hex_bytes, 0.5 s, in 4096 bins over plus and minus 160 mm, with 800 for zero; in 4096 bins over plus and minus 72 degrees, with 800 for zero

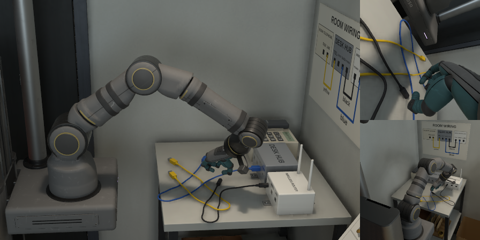R 124 722 1316, 16 90 40, -93 0 36, 11, tips 15 23 90, 15 56 91, 5 36 62. Base. Camera 767, 1 39 92, 100 -2 0

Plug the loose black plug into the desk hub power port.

80D8079097E38107C8DEA800800800800800800800800800800800800
